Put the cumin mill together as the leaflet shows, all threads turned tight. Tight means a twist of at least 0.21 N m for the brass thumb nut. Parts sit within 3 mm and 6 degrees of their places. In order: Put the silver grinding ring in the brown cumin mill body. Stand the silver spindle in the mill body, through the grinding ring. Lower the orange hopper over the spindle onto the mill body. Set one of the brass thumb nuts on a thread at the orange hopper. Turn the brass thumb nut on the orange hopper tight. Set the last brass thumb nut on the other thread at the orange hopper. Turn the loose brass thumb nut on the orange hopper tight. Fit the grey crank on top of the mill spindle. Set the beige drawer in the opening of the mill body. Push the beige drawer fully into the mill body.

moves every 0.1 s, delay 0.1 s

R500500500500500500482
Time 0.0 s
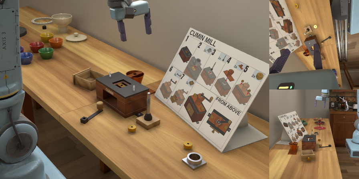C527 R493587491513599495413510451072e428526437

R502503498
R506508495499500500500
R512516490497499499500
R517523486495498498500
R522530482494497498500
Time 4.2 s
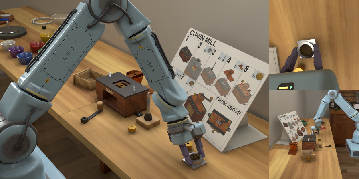C527 R541667454531586460422500438043e481554471

R500501500500500500490
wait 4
R500496500
R500490501
R499482503500504500500
R497475505500509500500
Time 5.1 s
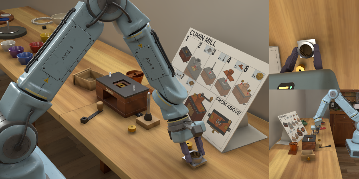C527 R541664454531586460421499438043e480553470

R494469509500515500500
R491466514500520500500
R489466517500524500500
R488466519500527500500
R487467520500528500500
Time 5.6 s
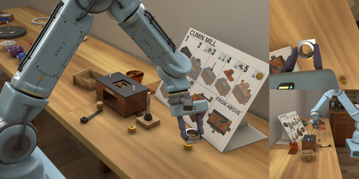C527 R536647461515586452405500470043e473547467

R487467520500529501500
R487470521500528501500
R486473524500529500500
R484481528499529500500
R483488530499528501500
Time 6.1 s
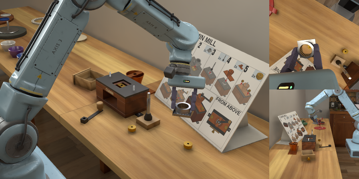C527 R528630473488587452403500524043e469545469

R482494534500528501500
R481497536500529500500
R481500537500528500500
R481501537500528501500
R481500538500528501500
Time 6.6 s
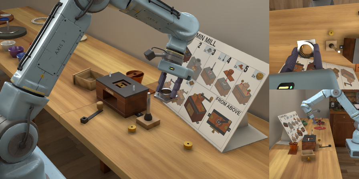C527 R518628492464586464429500570043e470549476

R481500539500529500500
R481500538500528500500e492504514
R482500537500528500500
R482500539500528500500
R482500539500529501500
